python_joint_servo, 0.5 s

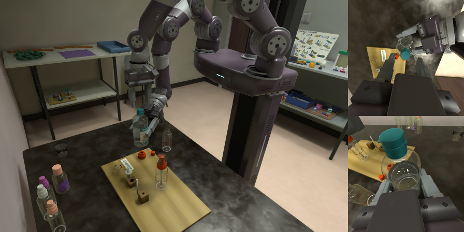R joints -17 53 56 77 -22 -71 -3, 472 23 63, 69 59 -42, 65 -76 0, 62. L joints -22 43 6 95 0 35 -62, 468 22 191, 1 0 -100, -100 -9 -1, 50. Torso joints 726. Base. Camera 673 730 537, -39 -79 -48, -91 42 4
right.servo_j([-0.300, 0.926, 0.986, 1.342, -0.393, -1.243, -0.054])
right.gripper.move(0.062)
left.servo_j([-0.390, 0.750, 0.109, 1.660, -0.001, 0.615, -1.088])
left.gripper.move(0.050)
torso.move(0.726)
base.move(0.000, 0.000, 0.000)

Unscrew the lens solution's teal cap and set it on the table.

right.gripper.move(0.057)
left.servo_j([-0.388, 0.807, 0.132, 1.632, -0.001, 0.562, -1.089])
